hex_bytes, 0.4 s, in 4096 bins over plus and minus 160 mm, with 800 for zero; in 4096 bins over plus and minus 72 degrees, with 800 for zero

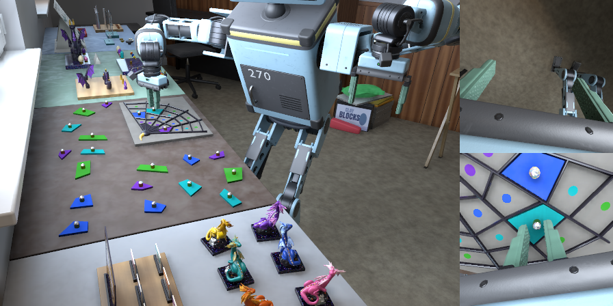R -282 545 1436, 1 100 -1, -82 1 58, 22. L 385 338 945, 0 100 0, -84 0 55, 110. Base. Camera 1388, 1 46 89, 100 -3 0

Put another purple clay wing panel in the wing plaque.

80F85169980080181DCCC800800800800800800000800800800
